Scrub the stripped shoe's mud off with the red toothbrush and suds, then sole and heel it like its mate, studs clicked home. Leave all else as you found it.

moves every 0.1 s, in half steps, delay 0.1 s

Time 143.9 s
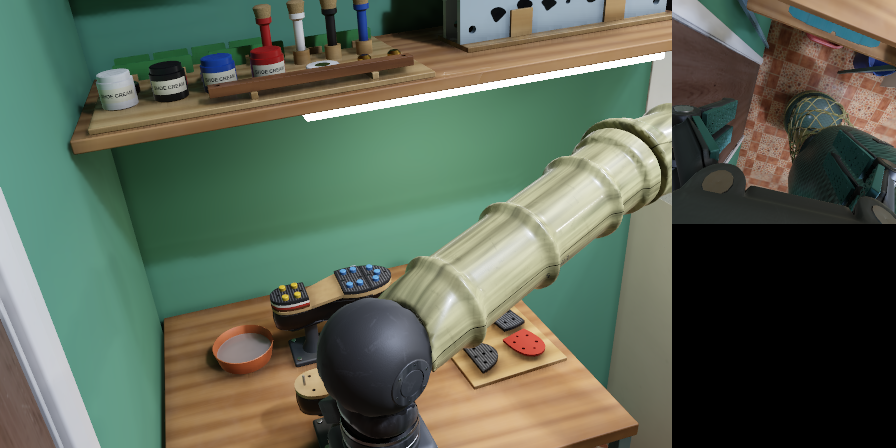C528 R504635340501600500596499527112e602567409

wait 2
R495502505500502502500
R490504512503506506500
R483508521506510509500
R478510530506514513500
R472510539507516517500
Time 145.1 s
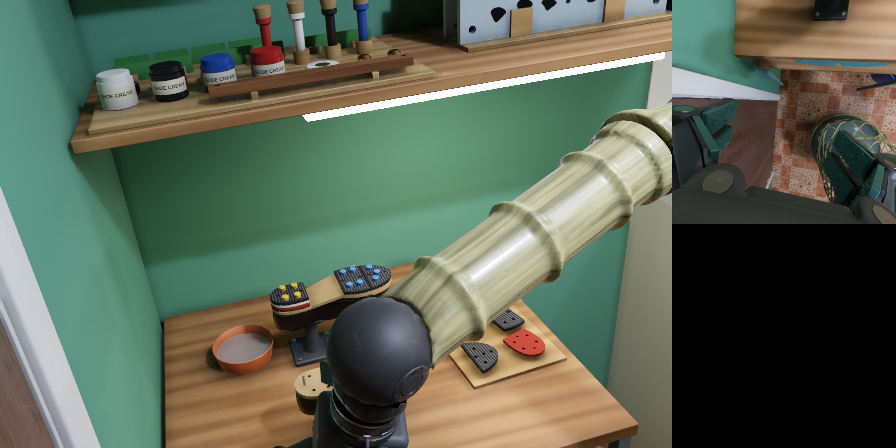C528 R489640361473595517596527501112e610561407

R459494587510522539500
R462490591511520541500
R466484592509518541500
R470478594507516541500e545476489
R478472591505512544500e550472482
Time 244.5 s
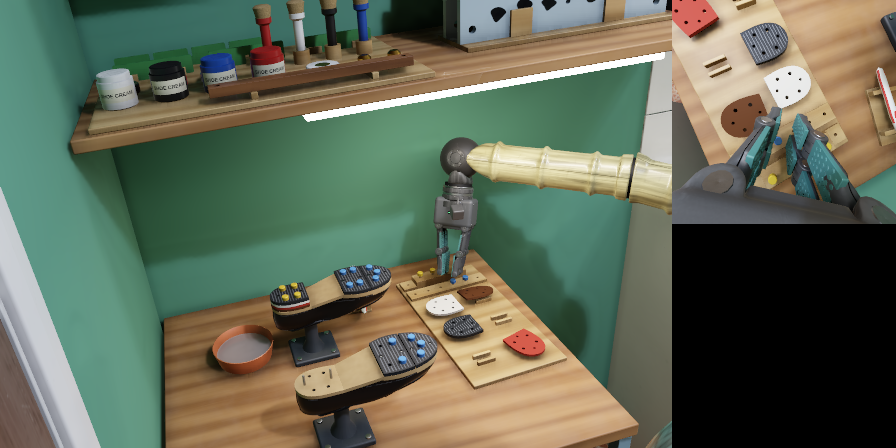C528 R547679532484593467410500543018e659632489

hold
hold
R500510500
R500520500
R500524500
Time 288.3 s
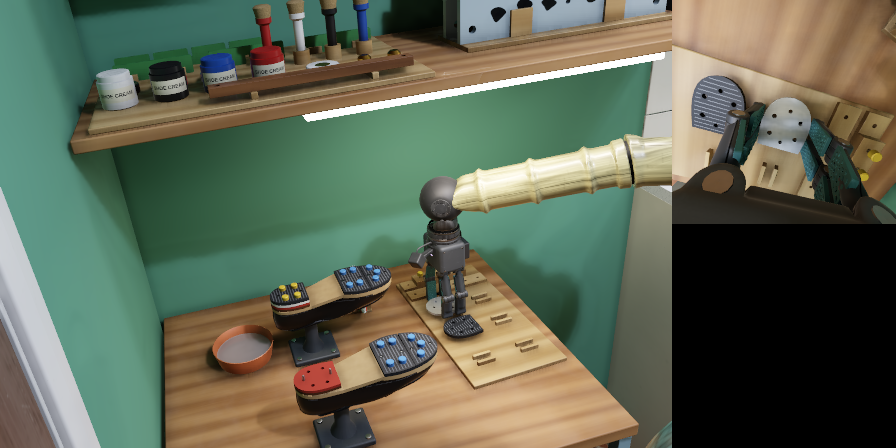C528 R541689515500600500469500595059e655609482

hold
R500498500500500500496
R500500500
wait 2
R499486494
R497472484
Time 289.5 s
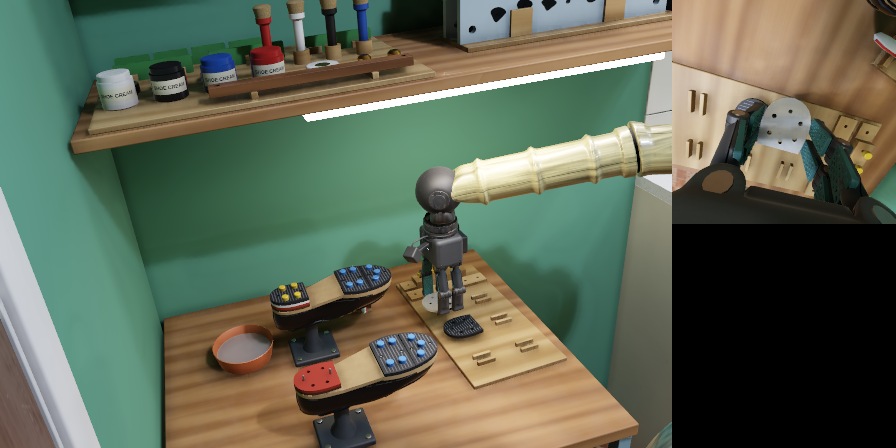C528 R537676501500600501470499595059e653599477

R453444420e464462479
R445446424e456464479
R442450428498502500500e448466478
R436452431e442470477
R430456432500502500500e435474476
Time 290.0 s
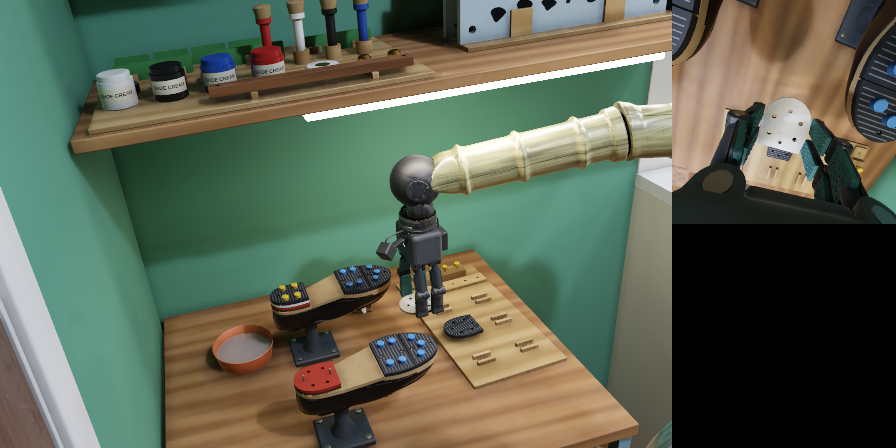C528 R524663482500600500471500596059e644590472

R425460435e429476475
R423464435e427480473
R419472438500502500500e423484472
R417478438e420488470
R417484436e420492470
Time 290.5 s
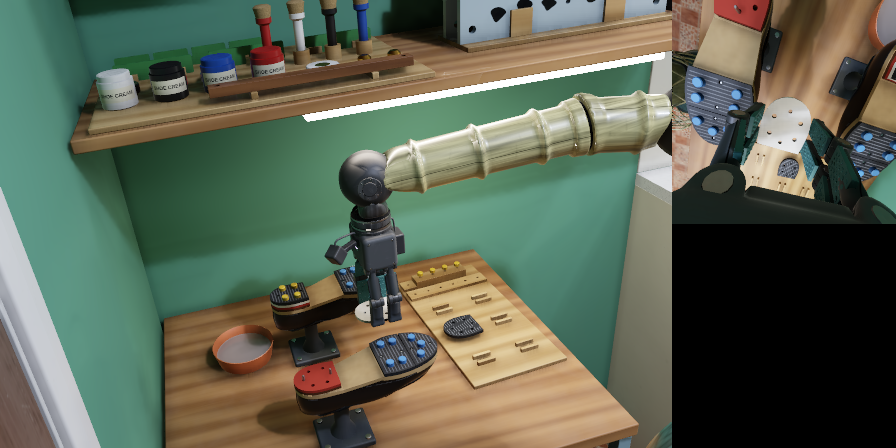C528 R504652464501600500472500596059e624584464

R417490436e420496468
R419498434500502502500e420498466
R420506430e421502464
R426512429e426506465
R436516431e434506468
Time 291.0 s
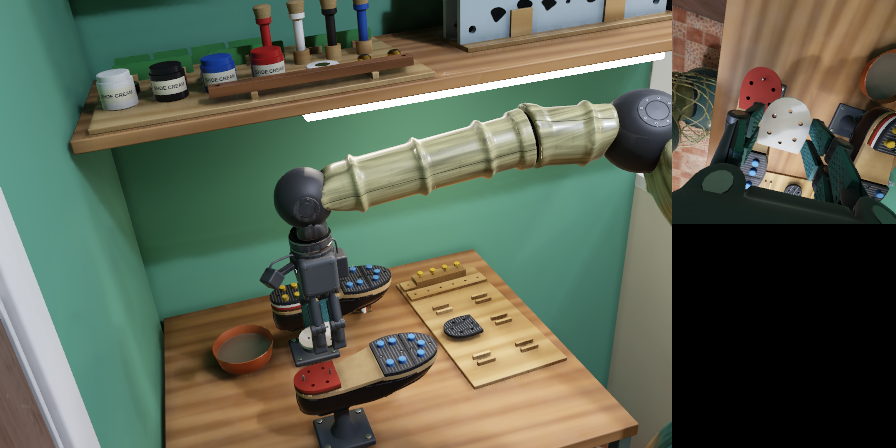C528 R479651443501600500473500596059e597583453

R453516445e451504473
R469512460e469504481
R485506480
hold
hold
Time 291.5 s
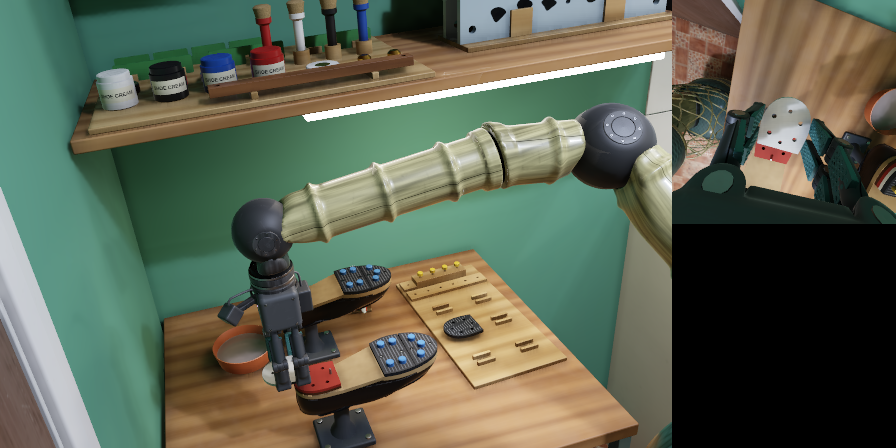C528 R470654432501600500473500596059e589584448

R502500500500502500500
hold
hold
R517500505
R534500511
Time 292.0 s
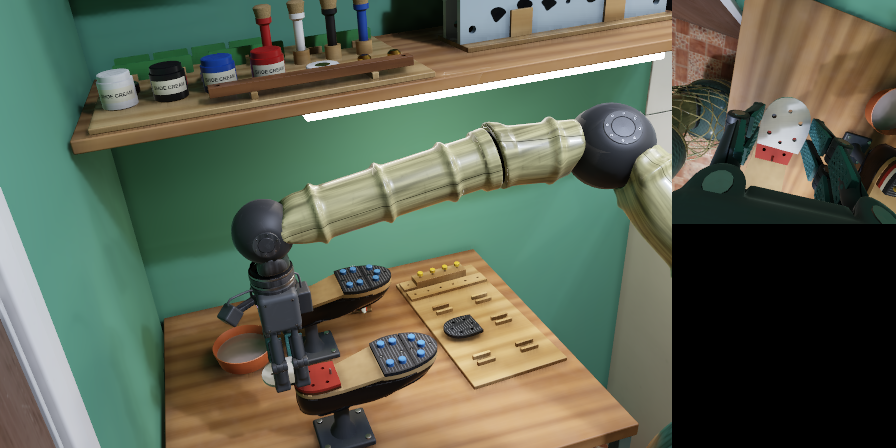C528 R470655432501600500474500597059e590584449

R544500511498498500500
R544502511e540496522
R532506507e527500518
R517508505
R506510501
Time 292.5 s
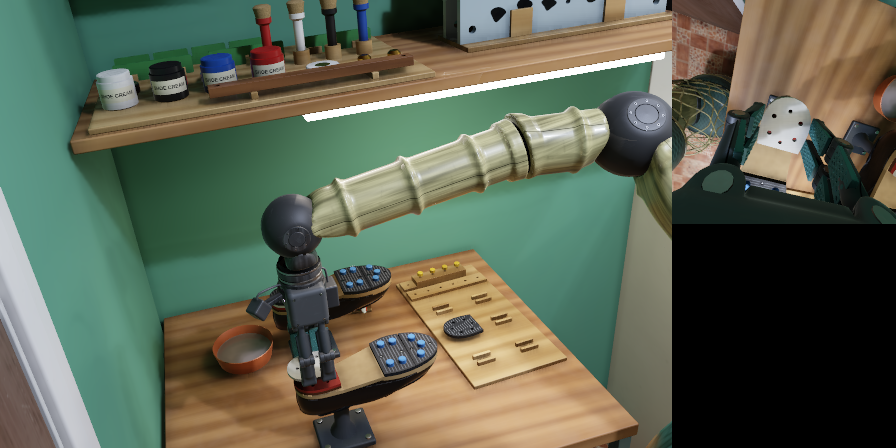C528 R480655435500600500473500596059e598582453

R502510500
R502506502
R502504500
R500504500
R498504498
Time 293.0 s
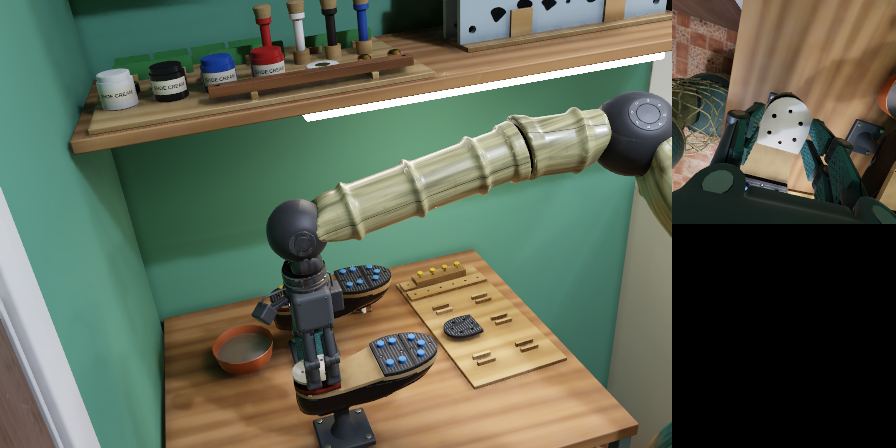C528 R481658435501600500473501596059e599583453

R498506500
R500508500
hold
hold
R498500500502500500505
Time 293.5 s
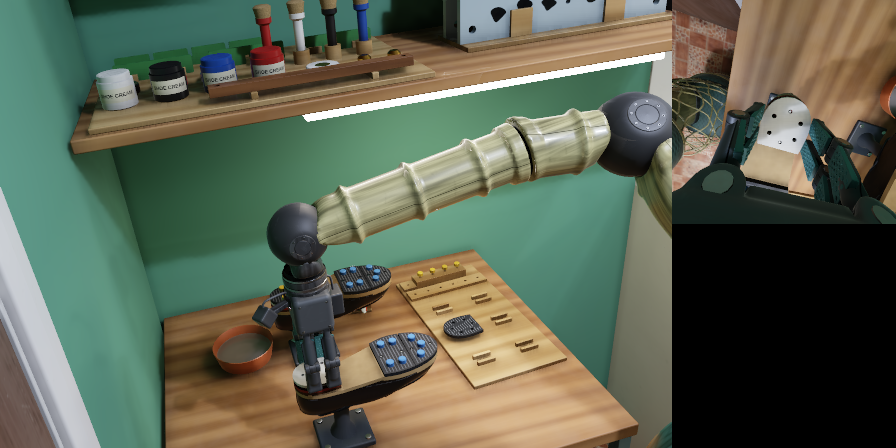C528 R481659435501600500474501596059e599583453

hold
hold
hold
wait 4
R498504500
R498506500500500502510
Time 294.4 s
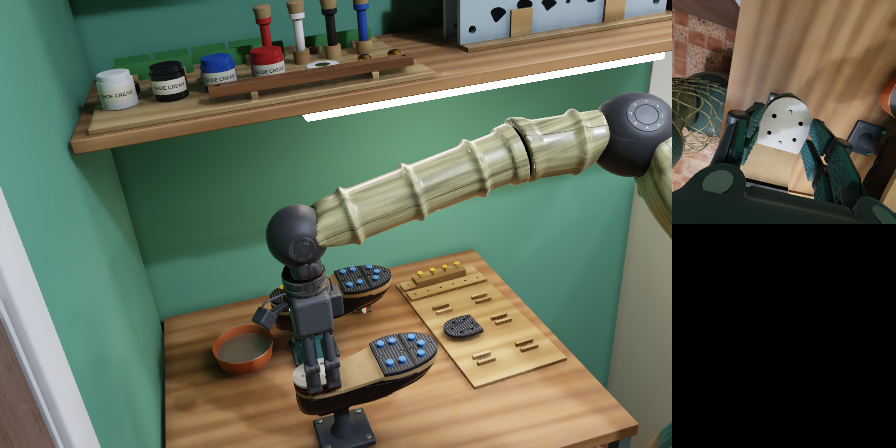C528 R481659435501600500474500596059e598583453

R498506500500500500507
hold
R500500500
hold
hold
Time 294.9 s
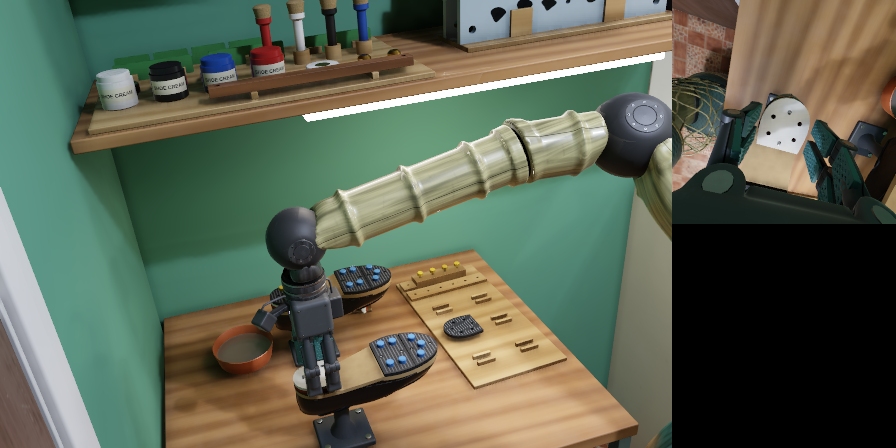C528 R481660435501600500474500596066e598583453

hold
R502486502
R507470509e515496504
R525460528500498502500
R542460548
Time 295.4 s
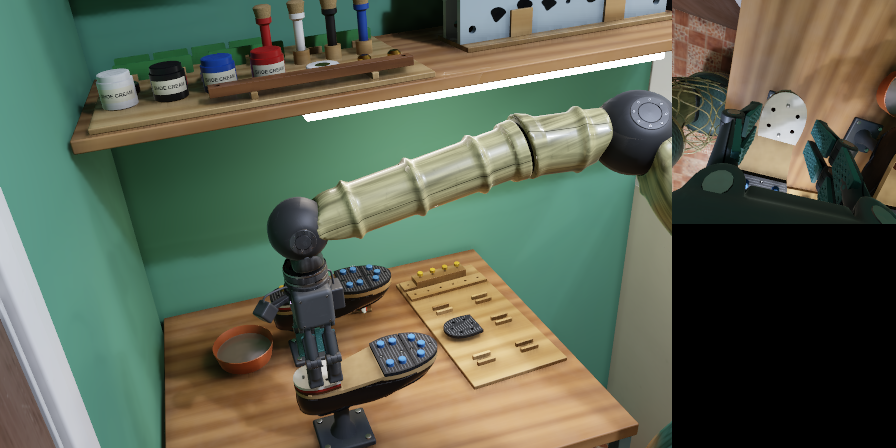C528 R483655438500600500473500596066e602582454

R559466564e565494524
R570474572500498498507e574502531
R577490579e578506534
R579502577e580508532
R579512575e578512532
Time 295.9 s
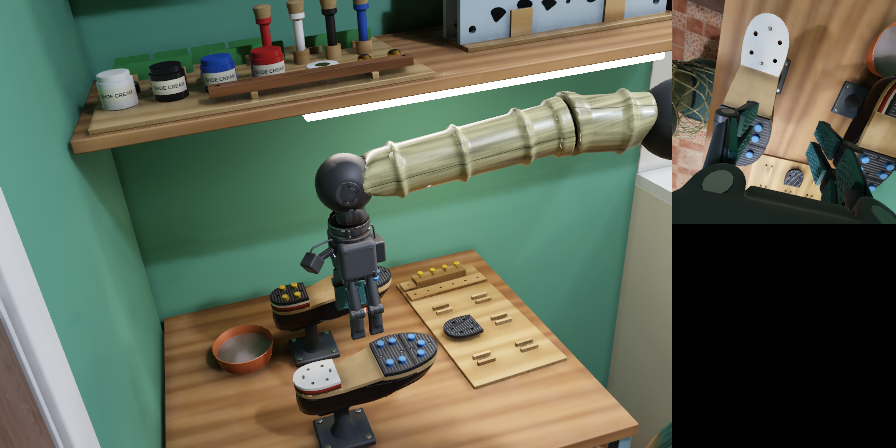C528 R500649456500600500472500596073e618581461

R578522573500498500500e578518530
R578532571e575522529
R577538567e573524527
R577544565500498498500e569526526
R575550563e567530524
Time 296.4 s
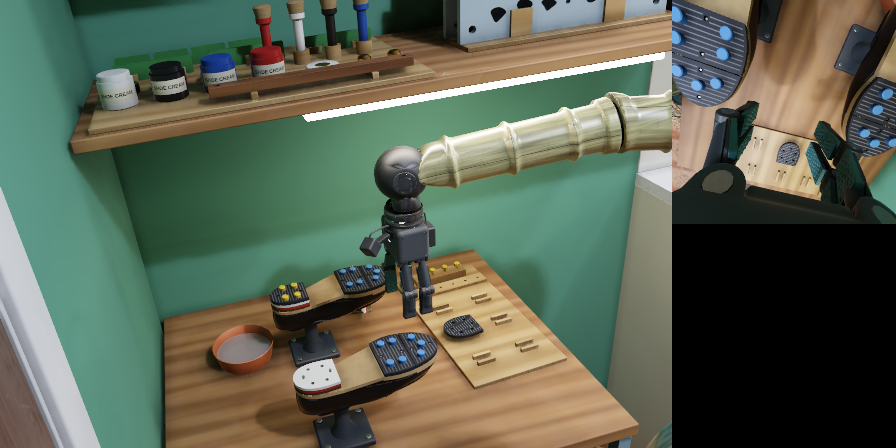C528 R523658477500600500470500595073e644588470

R573556561e564532522
R570558558e564534520
R569562552e560536519
R564562547502498500500e553534516
R548550537
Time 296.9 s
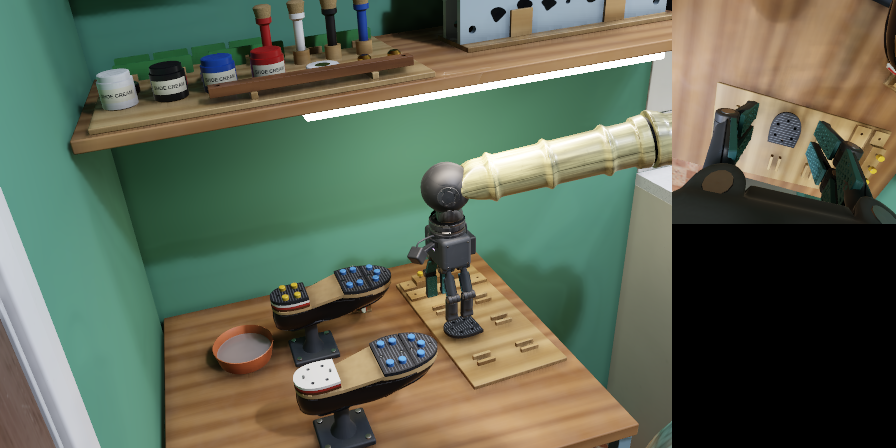C528 R543675493500600500469500595073e661598476

R532536525
R516520512
hold
hold
hold
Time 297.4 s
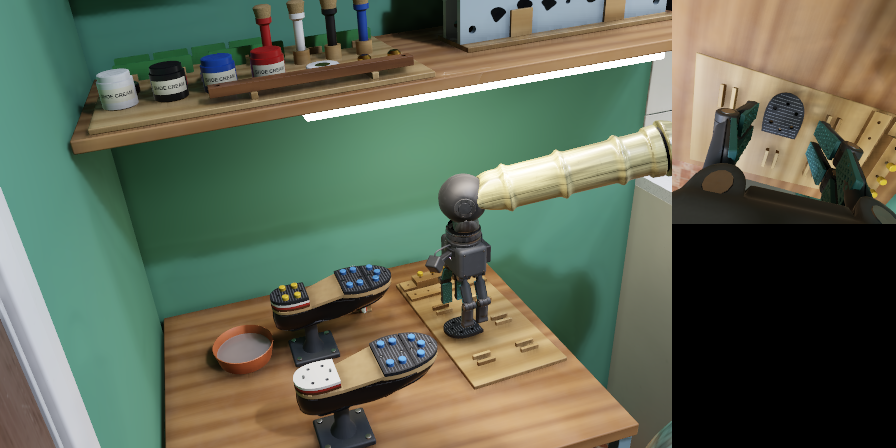C528 R547680496500600500469500595073e664600477

R500516498
R500532498
R500538500e498520511
R500532500500498500500
R500522500
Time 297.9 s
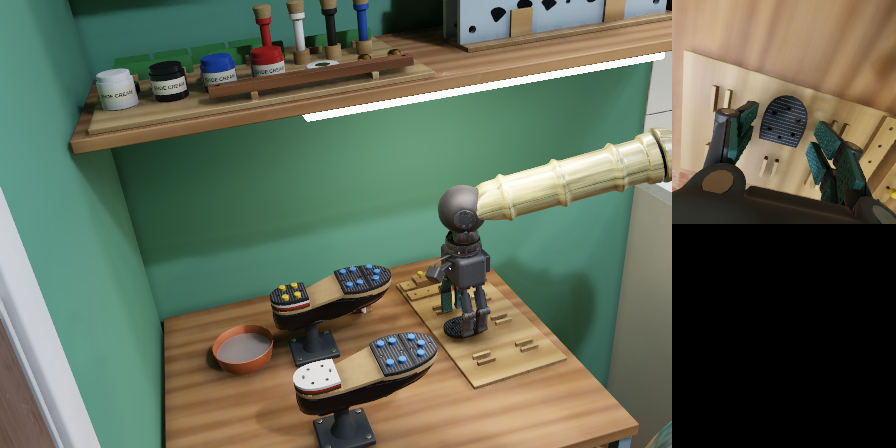C528 R547686496500600500469500595073e664602478

R500512498
hold
hold
R500500500500500500483
hold
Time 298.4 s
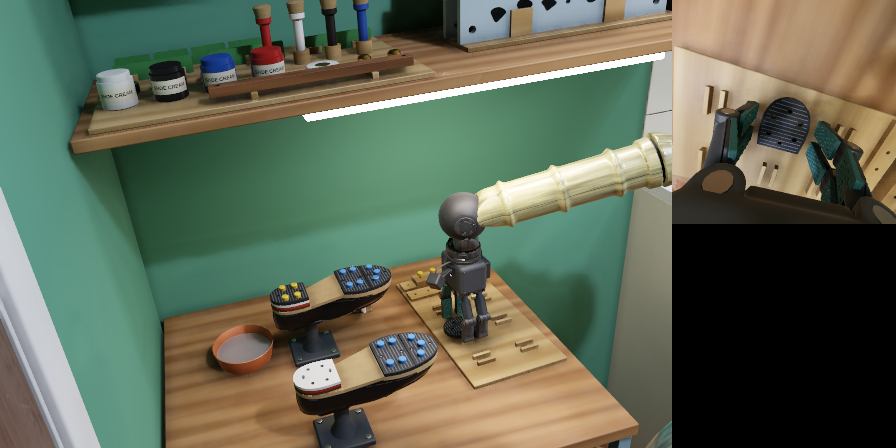C528 R547689496500600500468500595073e664604479

hold
hold
hold
R500500500500500500496
hold
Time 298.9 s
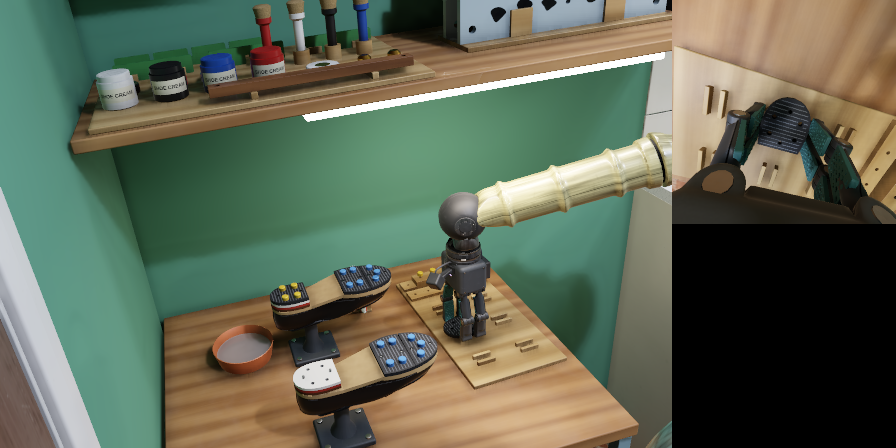C528 R547689496500600500468500595058e664604479

hold
R495484497
R486466490
R468448477500502500500e476476490
R450440467e460474490
R435438460e445468486
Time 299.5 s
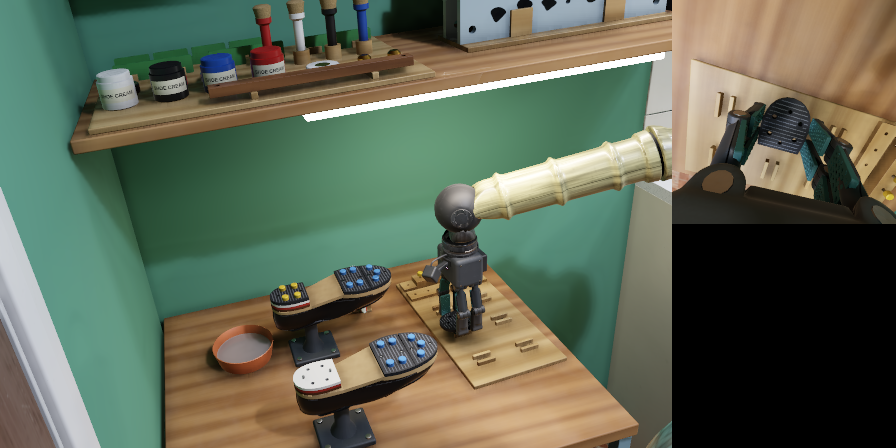C528 R543680493500600500469500595058e659599477

R428438455500502500500e437466484
R423440451e430468483
R421444452e428472481
R417448450500502500500e424474480
R417452448e421476476
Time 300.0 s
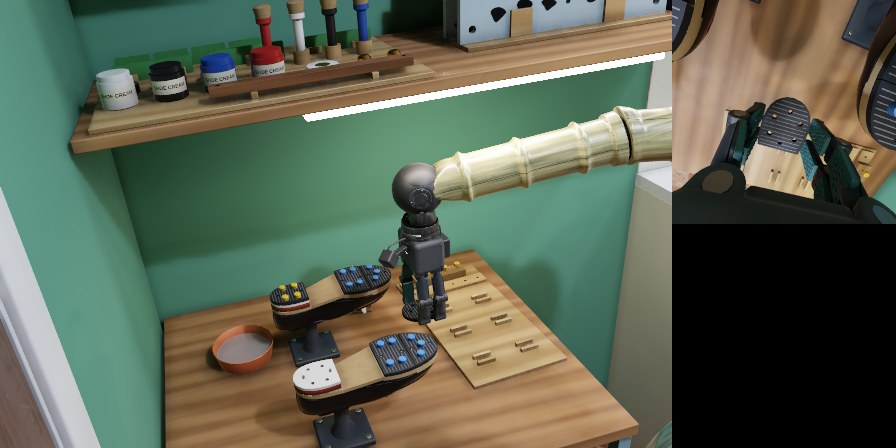C528 R525666481500600500470500595058e644592473

R415456449e421478474
R417460446e421482472
R416464442500502502500e422484470
R415470439e420488468
R417476436500502500500e420490466
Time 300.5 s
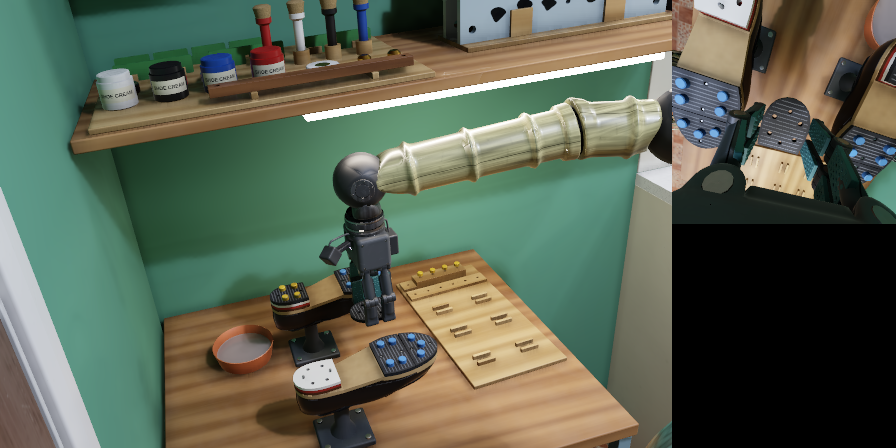C528 R499653465501600500472500596058e617585463

R419482434e419492464
R422492427500502502500e423494464
R425500423e427498463
R433508422e434500464
R443516422500502500500e440502467
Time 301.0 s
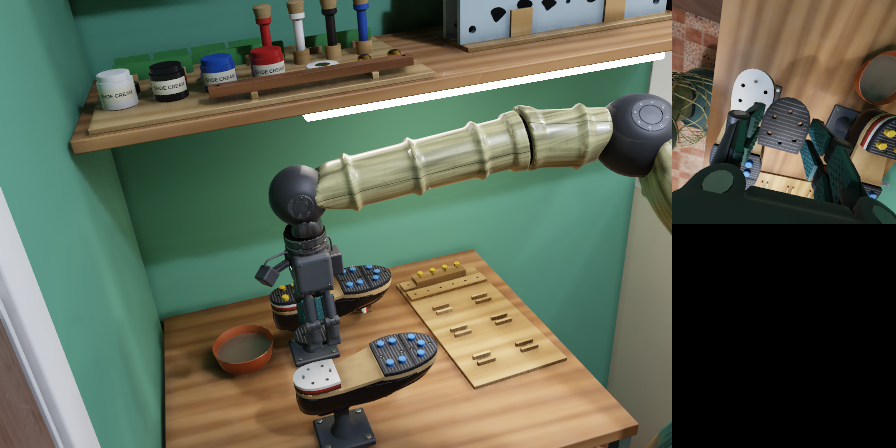C528 R477651445501600500473500596058e596584453

R462518437
R477516455
R490508477
hold
hold
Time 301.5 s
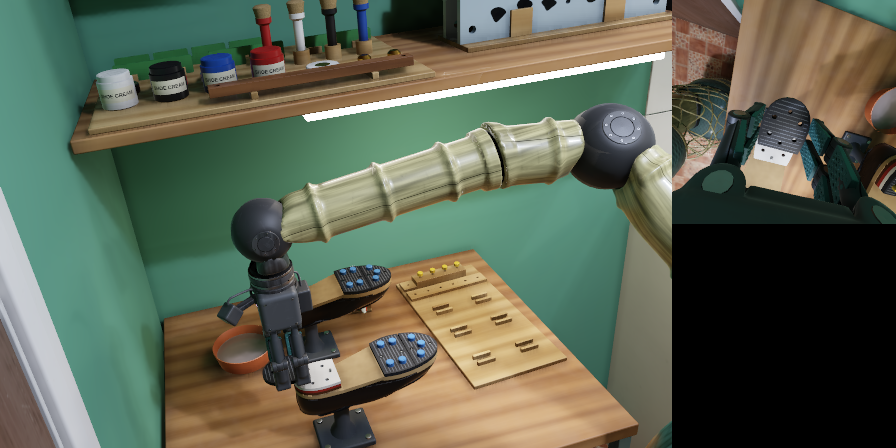C528 R470654432501600500474500597058e588584449

hold
hold
R517500503
R534500509
R542500512
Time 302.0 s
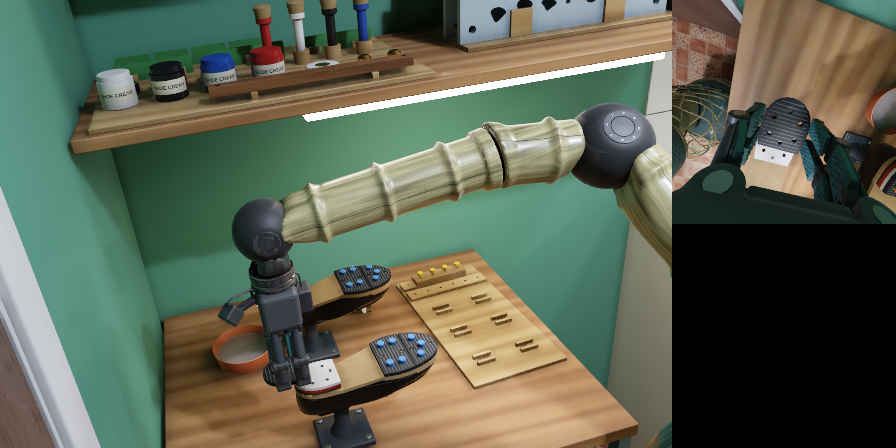C528 R471655433501600500474500597058e590584449

R542504510e540498520
R530508507
R517508505
R508508501
R504510499
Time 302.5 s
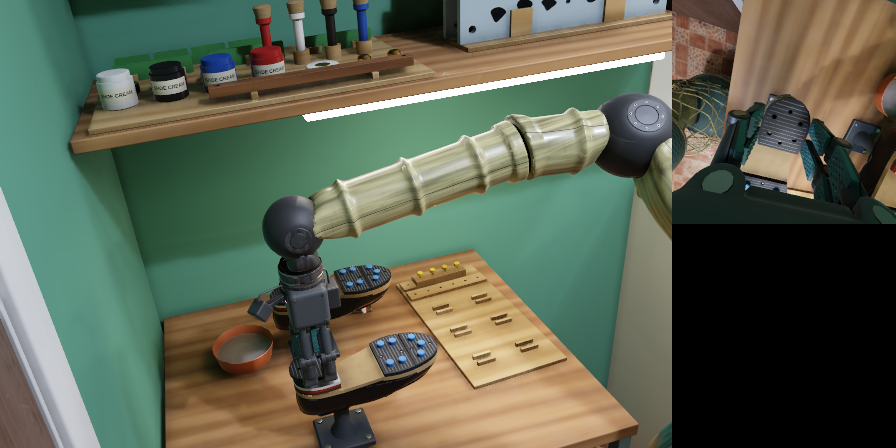C528 R480656435500600500474500597058e598583453

R502508502
R500506500
R498504498
R498504498
R498506498
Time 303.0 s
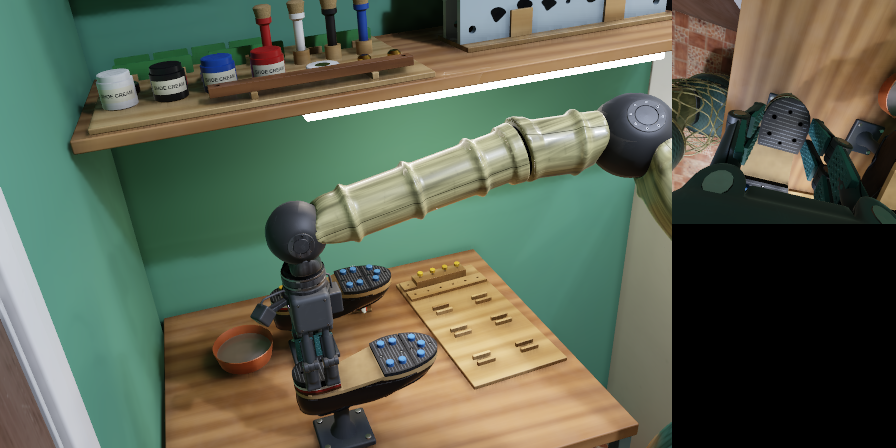C528 R481658435501600500474500597058e598583453

R498510500
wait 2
R500504500
R500500500
R500498498
hold
R498500498
R496500501
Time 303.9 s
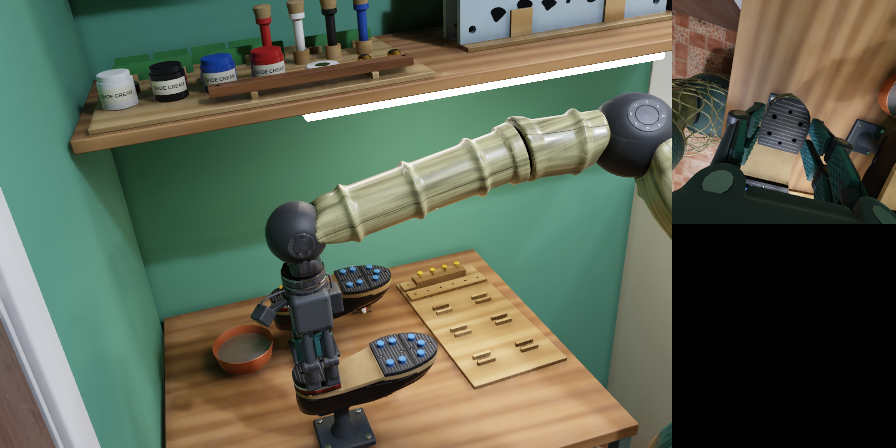C528 R481658435501600500474500597058e598583453

R496502503
R498502502
R500504502500500502500
hold
R500504498
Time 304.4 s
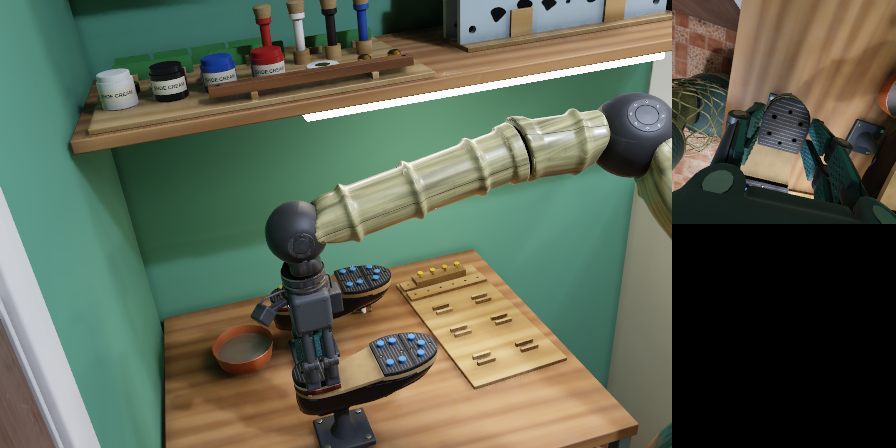C528 R481658435500600500474500597058e599583453

R498504498
R498508498
hold
R498510500
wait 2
R498498500
R496488499
R489480498e493500497
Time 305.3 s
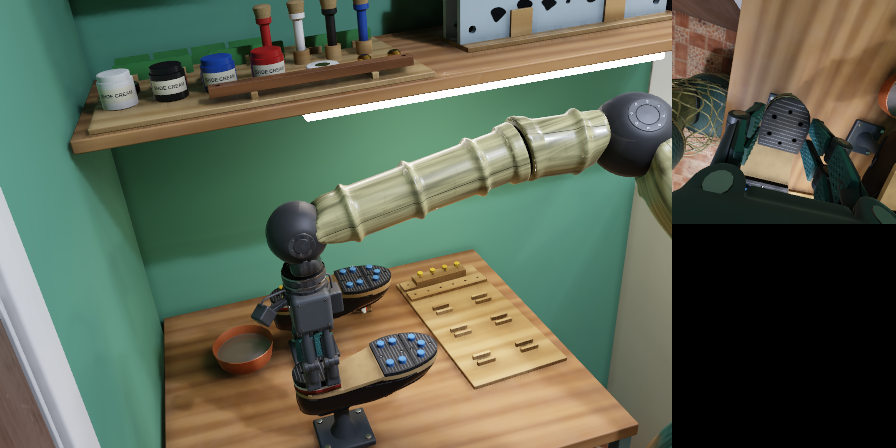C528 R480657435500600500474500597058e598582453

R481480495e483504495
R468490493
R462498490
R462500488
R468500491
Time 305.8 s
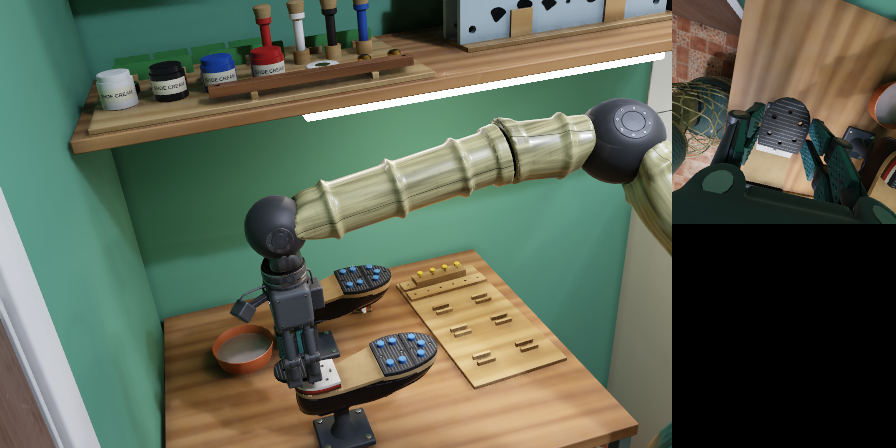C528 R472654433501600500474500597058e591584449

R483500495
R494500499
hold
hold
R517500503e516500512
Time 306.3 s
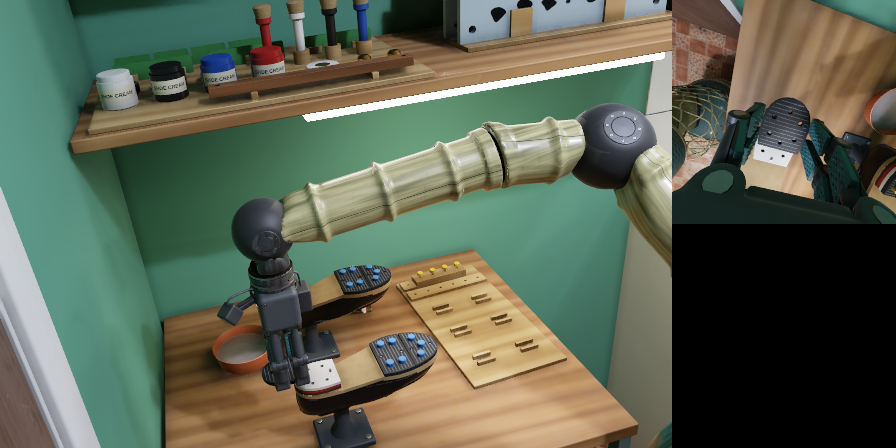C528 R470654432500600500474500597058e589584448

R535500507e531496519
R544500511
R542502512
R530508507500498498500
R517510503
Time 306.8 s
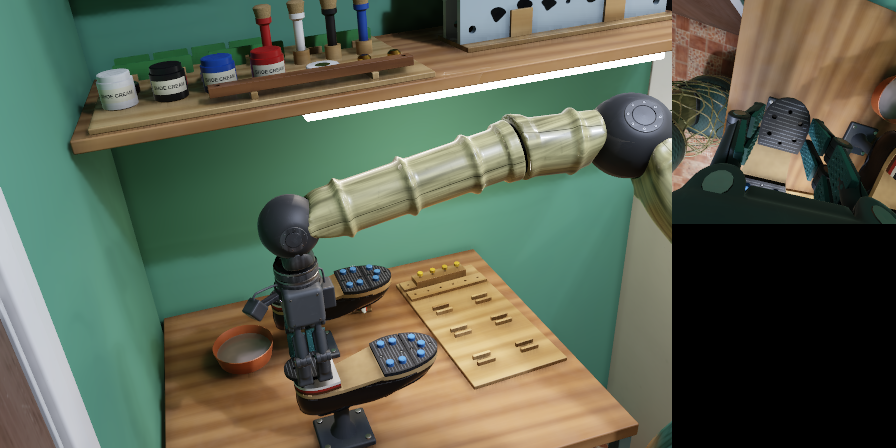C528 R479655435500600500473500596058e598582453

R508510501
R504508501
R502506502
R500506500
R498504498
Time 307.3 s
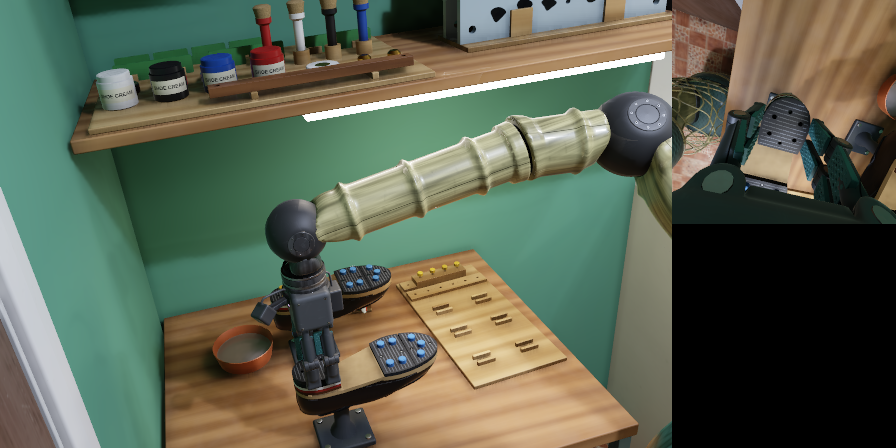C528 R481658435501600500473500596058e598583453

R498504498
R498506500
R500510500
hold
hold
hold
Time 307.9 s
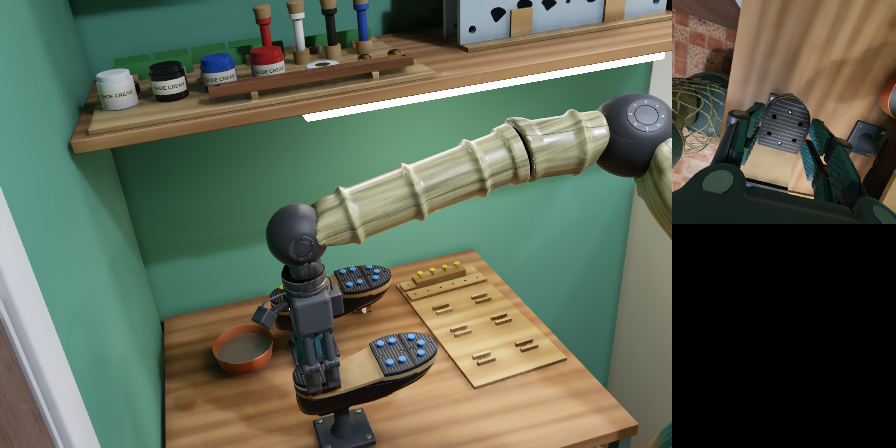C528 R481659435501600500473500596058e598583453

R498500500500500502510
R498500500500500502508
R500500500500500500500
hold
hold
hold
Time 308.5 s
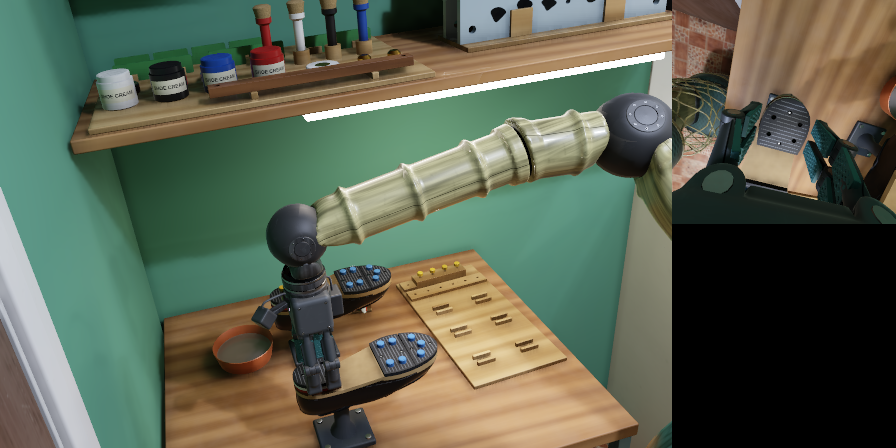C528 R480659435500600500473500596066e598583454

R500484502e502500502
R503468506e508496501
R512460524500500502500e523492504
R527458544500500502460e538492512
R546464562498500502460e558494523
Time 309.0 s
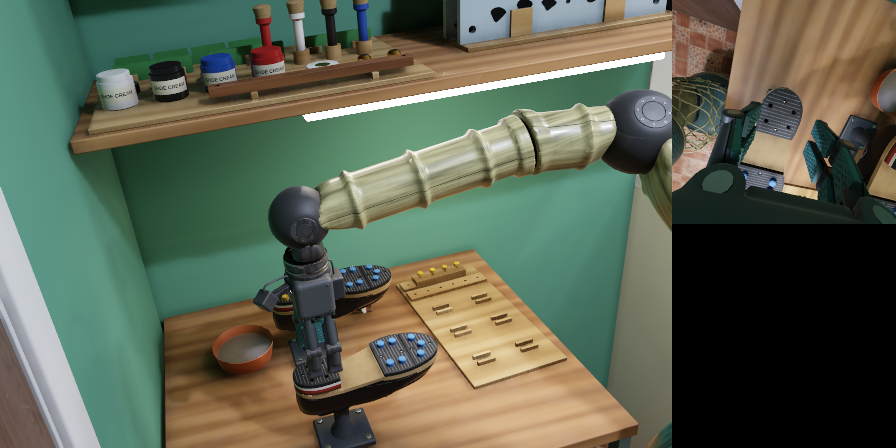C528 R482652439500600500473500596066e601582454

R562476569499500504460e574498533
R570492572499500504466e583504536
R574504573499500504500e583510536
R574516571e583518536
R572522572498500502500e578522534
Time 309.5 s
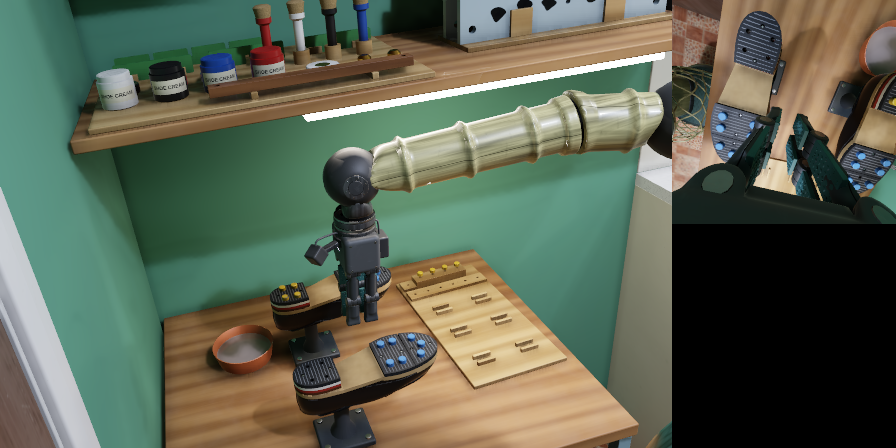C528 R502649460495600499473500596019e625584464

R568530572499500504500e576526532
R565532575e572528531
R559536576499500504500e563532528
R553538579499500504500e559534527
R550538583501500504500e551538526
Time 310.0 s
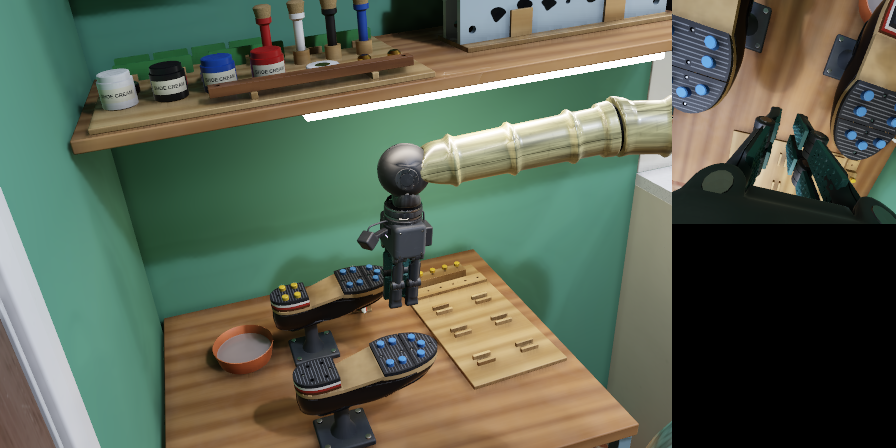C528 R518657479491600497473500596019e641590471

R542538586499502504500e544538523
R534538588499502504500e534542523
R529538591499500504500e524542523
R521536596501500504500e514542522
R513532597501500506500e503540520
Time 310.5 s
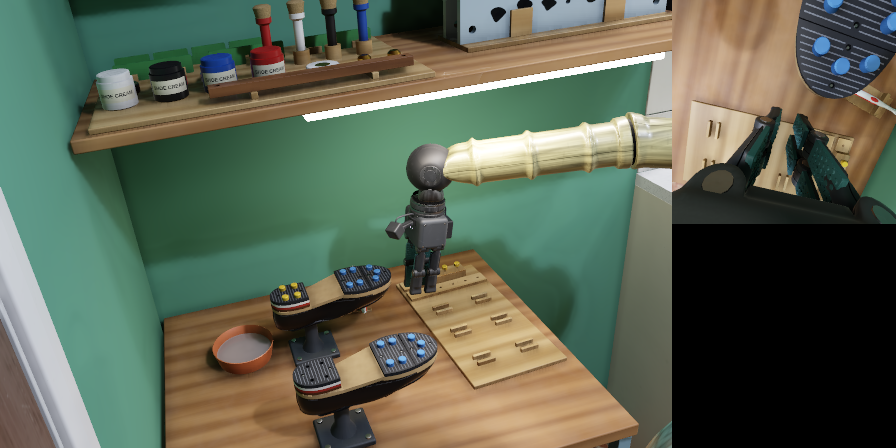C528 R528669506487599496474501596019e653604480

R503530599499500506500e493542519
R500526599e481544519
R493524596501500504500e472540517
R488520589501500506500e468538515
R489512571
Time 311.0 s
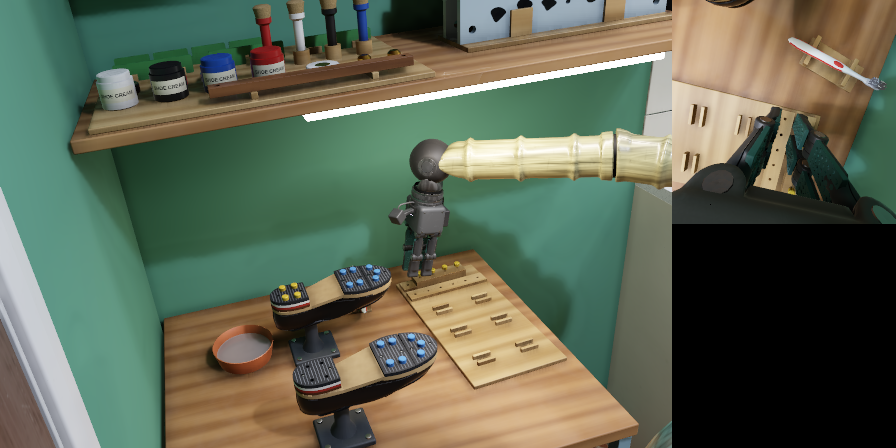C528 R528676533482598494473501596019e647616485

R490508550501502504500
R492504524
hold
hold
hold
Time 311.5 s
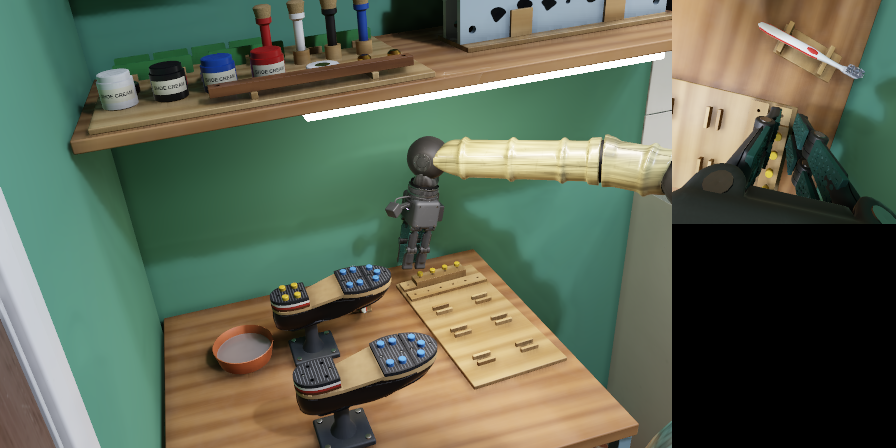C528 R527677540480598494474500597019e644618485

hold
hold
R500510498
R502522498
R502524500
R500518500
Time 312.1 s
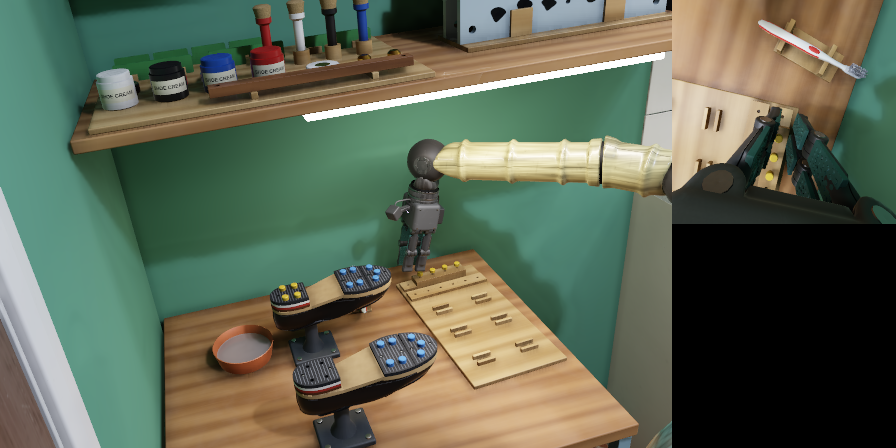C528 R527680540480598495474500597019e645619486

R500512498
R500508498
R500504498
hold
R500500500500500500481
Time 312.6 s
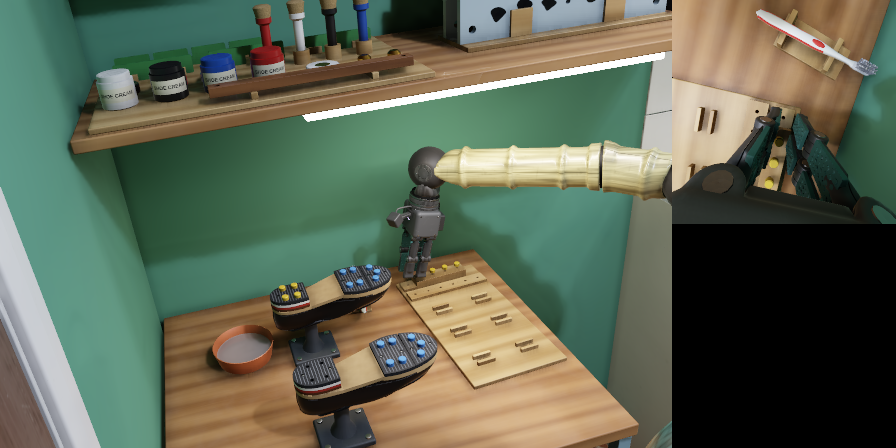C528 R527683540480598495474500597019e645620486

hold
hold
hold
hold
hold
R498480498e500496498
